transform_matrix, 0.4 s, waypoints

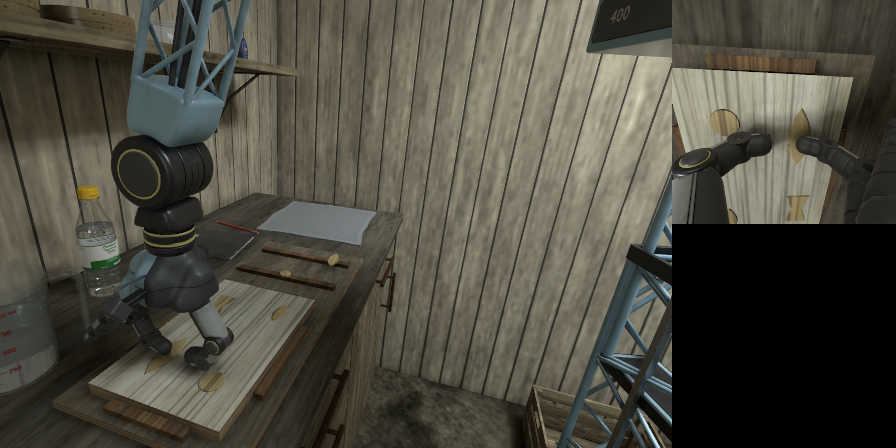R 748 94 33, 5 -1 -100, 96 -26 5, 28, tips 0 -26 156, 30 124 157, 0 25 160, -30 120 161. Camera 516 498 402, 3 -94 -34, -100 -5 5
matrix: 0.265 0.963 0.051 0.748 0.964 -0.265 -0.011 0.094 0.002 0.052 -0.999 0.033; gripper: 0.028; thumb: 0.000 -0.026 0.156; index: 0.030 0.124 0.157; middle: 0.000 0.025 0.160; ring: -0.030 0.120 0.161

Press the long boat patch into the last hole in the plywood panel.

matrix: 0.265 0.963 0.054 0.748 0.964 -0.264 -0.012 0.093 0.002 0.055 -0.998 0.039; gripper: 0.044; thumb: 0.000 -0.037 0.160; middle: 0.000 0.034 0.161; ring: -0.030 0.125 0.157
